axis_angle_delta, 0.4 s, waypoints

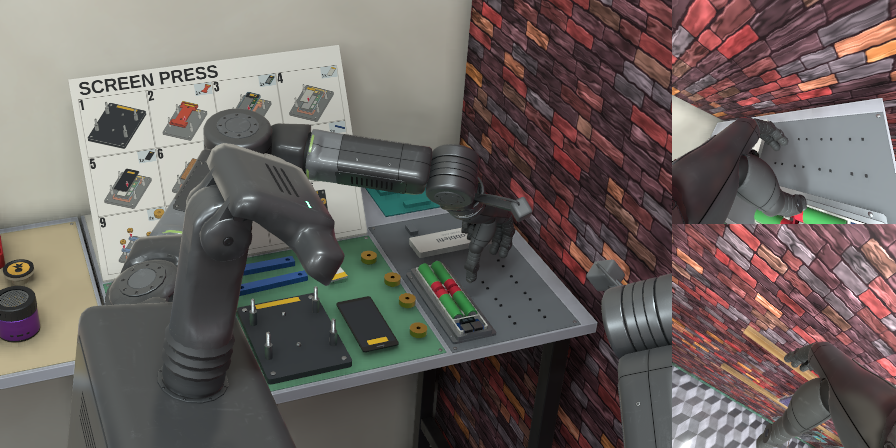R 538 -171 242, 0 0 -100, 100 0 0, 96, tips 15 -12 123, 21 106 124, 4 106 125, -13 107 122, -28 104 102. L 609 415 59, -1 -1 -100, -83 -56 1, 70, tips 15 -4 125, 24 -89 125, 6 -89 125, -10 -40 66, -22 -39 60. Base. Camera -88 -788 1017, 29 78 -55, 94 -34 1

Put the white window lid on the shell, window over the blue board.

right position: 0.0 0.0 0.0; rotation: 0.84 -0.53 0.13 0.1
left position: 1.8 9.1 0.0; rotation: 0.02 0.00 1.00 37.1; gripper: 7.1; thumb: 0.0 0.0 0.0; index: 0.0 0.0 0.0; ring: 0.0 0.0 -0.1; little: 0.0 0.0 0.0
base: 0.0 0.0 0.0
